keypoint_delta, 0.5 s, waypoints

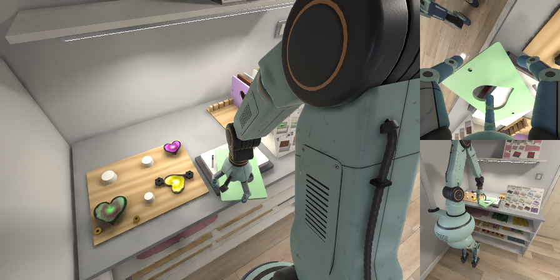R 83 609 363, -1 100 1, -49 -1 87, 104, tips 0 -60 147, 52 30 147, -52 30 147. Base. Head -27 46. Camera 1561, 0 72 69, 100 0 0

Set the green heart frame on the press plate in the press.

R502529497503501497498500505i500500500m500500500 B500500500 E500501
